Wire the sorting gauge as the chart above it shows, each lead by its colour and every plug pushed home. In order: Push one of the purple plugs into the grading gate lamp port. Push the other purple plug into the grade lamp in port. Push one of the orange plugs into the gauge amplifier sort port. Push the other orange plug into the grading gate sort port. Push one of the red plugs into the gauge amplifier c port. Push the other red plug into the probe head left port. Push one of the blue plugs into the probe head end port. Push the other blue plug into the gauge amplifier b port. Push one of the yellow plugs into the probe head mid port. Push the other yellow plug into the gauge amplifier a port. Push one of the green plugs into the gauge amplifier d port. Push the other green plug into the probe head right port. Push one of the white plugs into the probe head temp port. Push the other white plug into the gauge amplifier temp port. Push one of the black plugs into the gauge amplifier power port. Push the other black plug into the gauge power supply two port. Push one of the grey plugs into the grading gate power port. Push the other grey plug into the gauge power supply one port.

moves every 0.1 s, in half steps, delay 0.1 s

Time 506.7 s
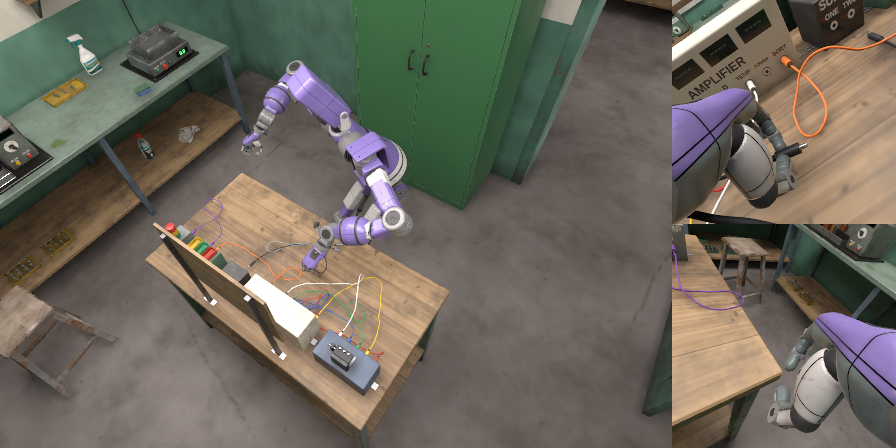C555 R369871630501597476400500497011t517528606i517565608m507544574r490540566e432807705 L445890474491599508571500571000t518464605i519444607m507457567r490460559e535814474

L502496499
Lm500499498r500499499
L500500500
L497500499500494500500
L495500498500486500500m500499499r500499499
L490500498500476500500
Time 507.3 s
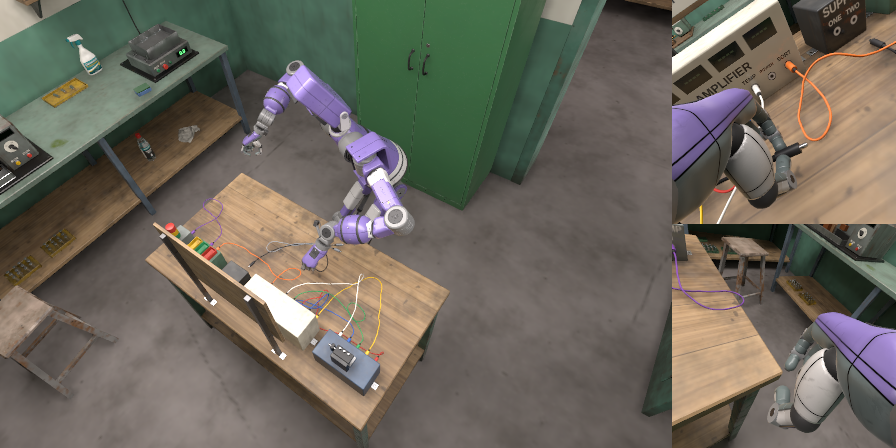C555 R369871629501597476400500497011t517528606i517565608m507544574r490540566e432807705 L445888474491599508569500572000t518464605i519444607m507456563r490458557e536814474

L488500497500468500500
L485500496500462500500
L485500496502462499500
L485500496502462499500
L485500496499462498500
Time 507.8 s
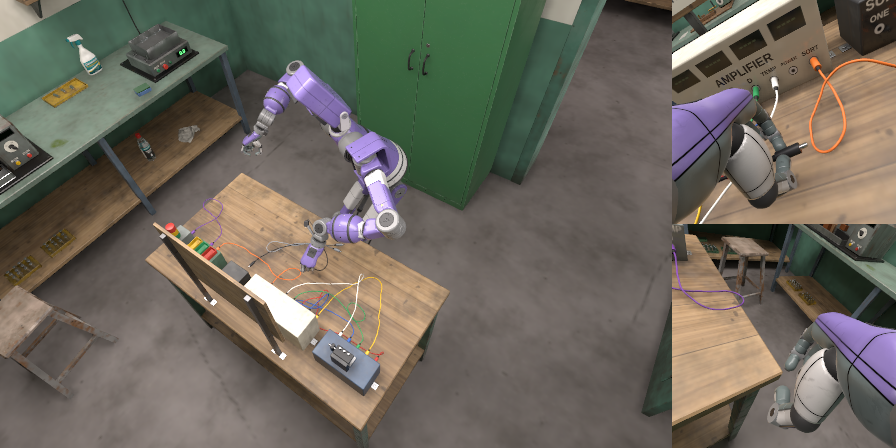C555 R369871629501597476400500497011t517528606i517565608m507544574r490540566e432807705 L442888473489599506546500589000t518464605i519444607m507455563r490457556e527815472

L485500496499462498500
L485500496500462500500e447502494
L485500496500462500500
L485500496499464498500
L485502496499462498500
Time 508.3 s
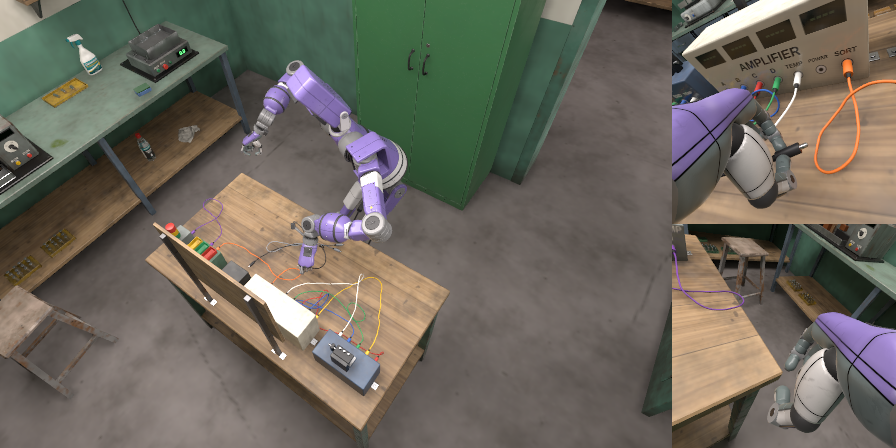C555 R369871629501597476400500497011t517528606i517565608m507544574r490540566e432807705 L438888472487599502512499599000t518464605i519444607m507455563r490457556e514817470

L485500496500462500500
L485500496500462500500
L485500496502464499500
L483500496502462499500
L483500496500462500500e453504507
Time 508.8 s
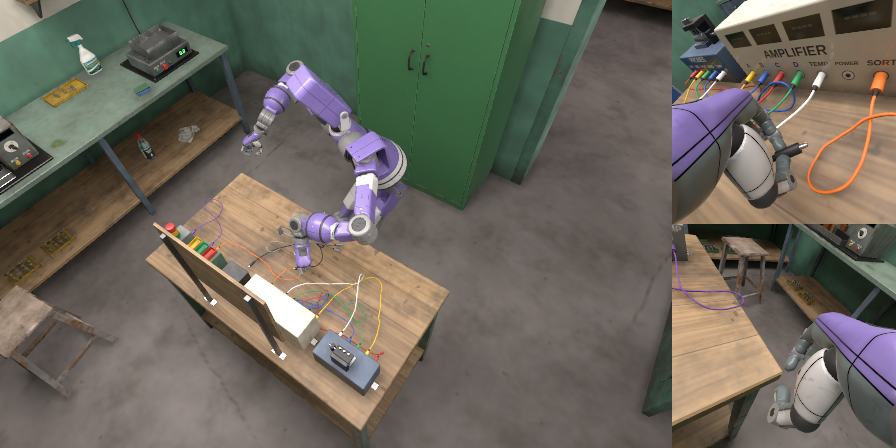C555 R369871629501597476400500497011t517528606i517565608m507544574r490540566e432807705 L434888470488599499477499597000t518464605i519444607m507455563r490457556e501820471

L483500496500462500500e451500508
L485498496500462500500e456504510
L485498496500462500500
L485500496500464500500
L483502496499462498500
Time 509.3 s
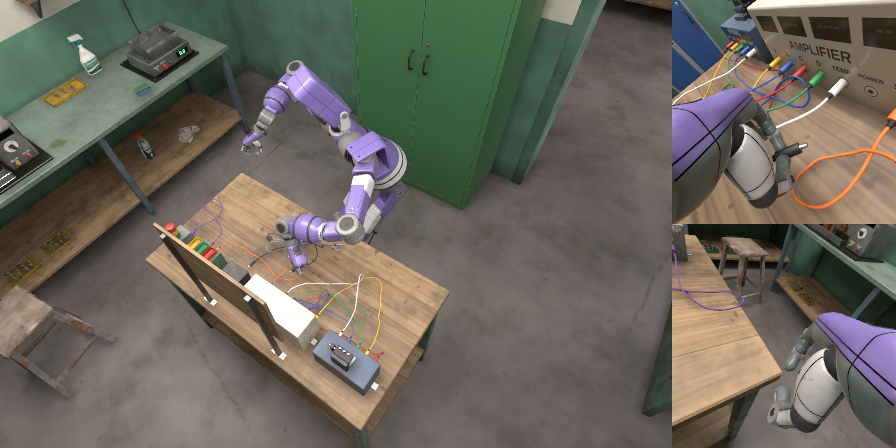C555 R369871629501597476400500497011t517528606i517565608m507544574r490540566e432807705 L429887469489599495445498583000t518464605i519444607m507455563r490457556e490821473

L483500496499462498500
L482502493500464500500
L478506485501464502500
L473512479500470500500
L473516472500484500500
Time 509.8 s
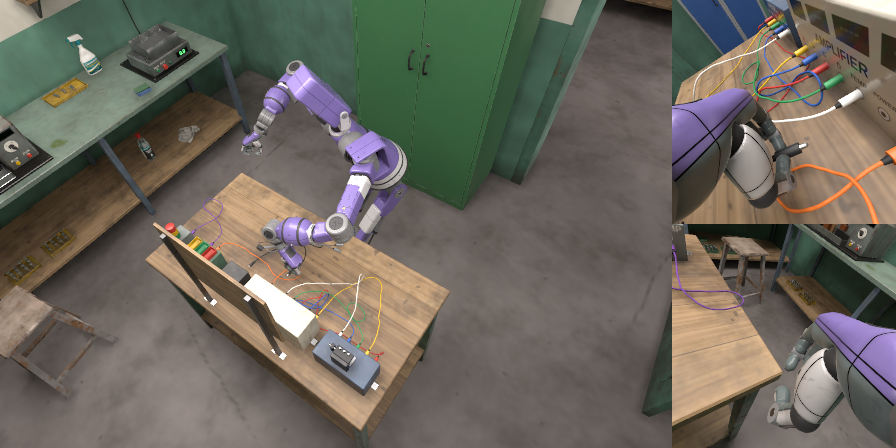C555 R369871630501597476400500497011t517528606i517565608m507544574r490540566e432807705 L425888467491599492419498559000t518464605i519444607m507455563r490457556e480824477

L482514477
L493506488
hold
hold
hold
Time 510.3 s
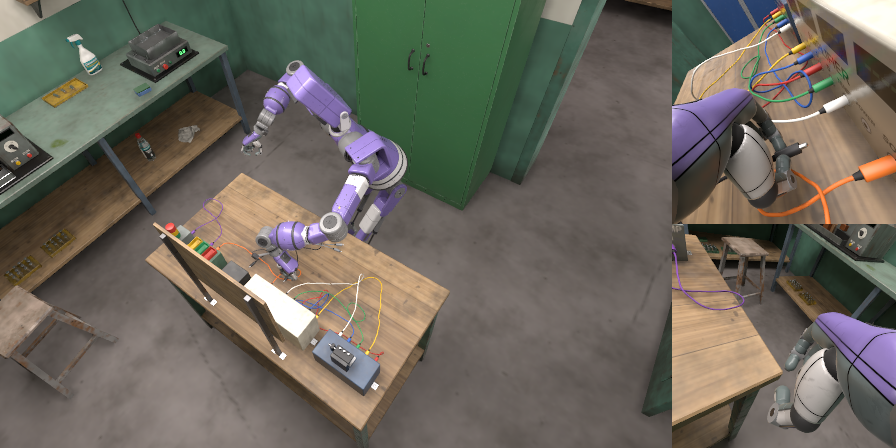C555 R369871629501597476400500497011t517528606i517565608m507544574r490540566e432807705 L421891463492599491415498553000t518464605i519444607m507455563r490457556e475826480

hold
hold
L491504489e488494503
L482508477
L474510470
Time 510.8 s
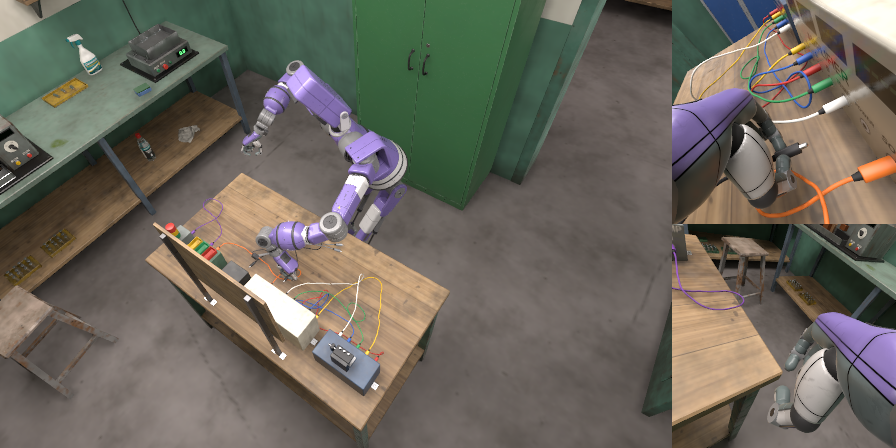C555 R369871630501597476400500497011t517528606i517565608m507544574r490540566e432807705 L420891462492599491416498553000t518464605i519444607m507455563r490457556e474825480

L470510465498502501500
L471510462
L475508467
L481504476
L486502482
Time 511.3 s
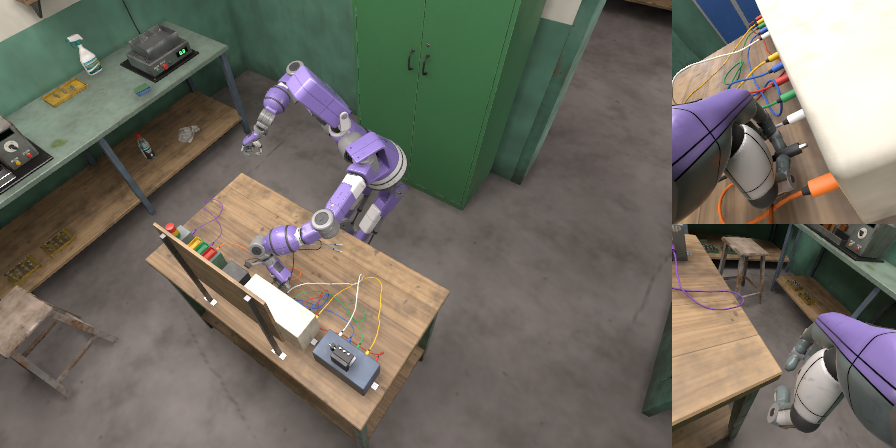C555 R369871629501597476400500497011t517528606i517565608m507544574r490540566e433807705 L413894453492599491416498554000t518464605i519444607m507455563r490457556e466826485

L490500487
L494500492
L494500496
hold
hold
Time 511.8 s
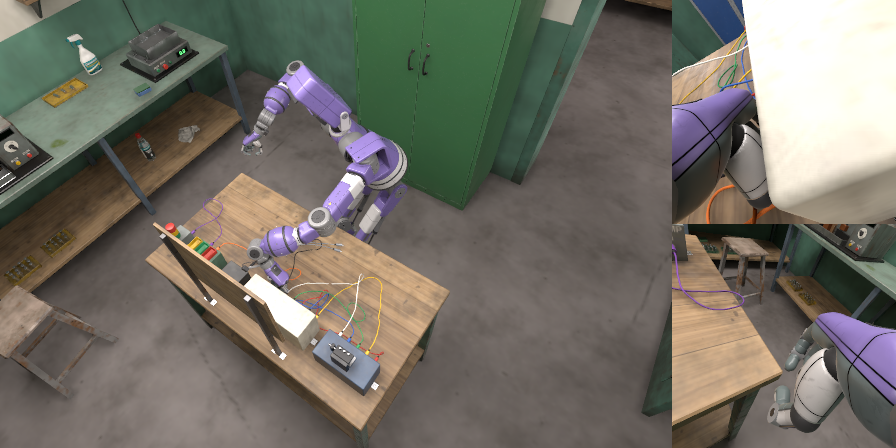C555 R369871629501597476400500497011t517528606i517565608m507544574r490540566e432807705 L411894450492599491416498554000t517464605i519444608m507455563r490457556e463827487

hold
L491502495
L488502492
L488502492
L487502490
